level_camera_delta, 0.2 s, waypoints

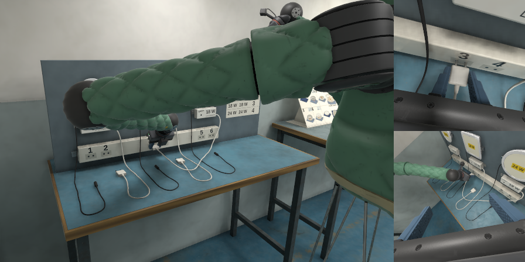R 228 2 1193, -75 66 -11, -1 16 99, 110. L -184 453 1209, -35 75 57, 85 0 53, 34. Camera 527, 1 30 95, 100 -3 0

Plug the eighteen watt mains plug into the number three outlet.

R500500500 L492500513500500500466
